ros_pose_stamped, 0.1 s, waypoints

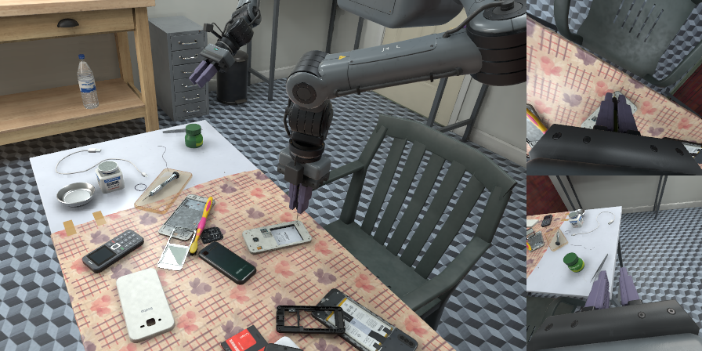R 454 -265 120, 77 28 -58, 35 -94 0, 22. L 407 310 52, 0 0 -100, -46 89 0, 10. Base. Camera 782 882 579, -37 -74 -56, -91 41 5
right_pose: {position: {x: 0.4539, y: -0.2647, z: 0.1200}, orientation: {x: -0.873, y: -0.158, z: -0.454, w: 0.081}}
right_gripper: {position: 0.0220}
left_pose: {position: {x: 0.4070, y: 0.3096, z: 0.0519}, orientation: {x: -0.235, y: 0.972, z: 0.000, w: 0.000}}
left_gripper: {position: 0.0100}
base: {forward: 0.0000, left: 0.0000, turn_left: 0.000}

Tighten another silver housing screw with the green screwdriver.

right_pose: {position: {x: 0.4539, y: -0.2646, z: 0.1197}, orientation: {x: -0.873, y: -0.159, z: -0.454, w: 0.081}}
left_pose: {position: {x: 0.4100, y: 0.3157, z: 0.0510}, orientation: {x: -0.235, y: 0.972, z: 0.000, w: 0.000}}
left_gripper: {position: 0.0000}
base: {forward: -0.0001, left: 0.0002, turn_left: 0.000}
